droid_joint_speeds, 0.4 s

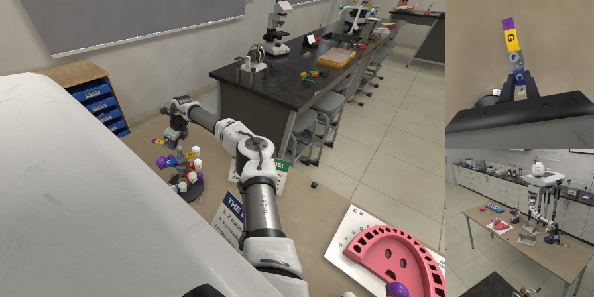R joints -34 87 -93 53 -81 68 -26, 542 656 89, -14 32 -94, 93 36 -2, 21. Torso joints 684. Base. Head 44 43. Camera 230 57 661, 53 51 -68, 69 -72 0

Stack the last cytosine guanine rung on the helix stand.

[0.21, 0.10, 0.16, 0.23, 0.19, 0.31, -0.69, 1.00, 0.000, 0.000, 0.000, 0.000, 0.00, 0.00]
